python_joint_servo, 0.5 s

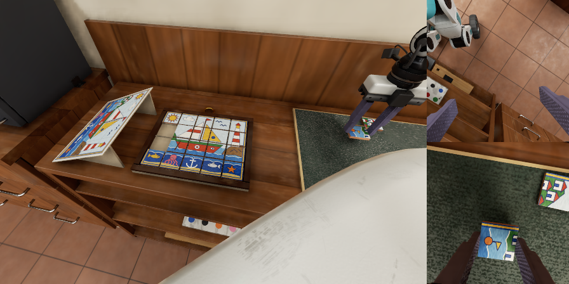R joints 87 110 -89 97 -90 88 29, 252 -627 61, 0 -1 -100, -66 -75 1, 55. L joints 168 77 -128 121 -56 115 -134, 280 359 284, 0 0 -100, 0 100 0, 128. Torso joints 361. Base. Head -30 50. Camera 137 -39 466, 56 -32 -77, -50 -87 0
right.servo_j([1.522, 1.918, -1.558, 1.701, -1.571, 1.534, 0.502])
right.gripper.move(0.055)
left.servo_j([2.927, 1.341, -2.236, 2.105, -0.981, 2.001, -2.343])
left.gripper.move(0.128)
torso.move(0.361)
base.move(0.000, 0.000, 0.000)
head.move(-0.522, 0.871)

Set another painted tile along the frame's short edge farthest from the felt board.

right.servo_j([1.464, 1.709, -1.496, 1.966, -1.570, 1.537, 0.589])
right.gripper.move(0.045)
head.move(-0.519, 0.870)
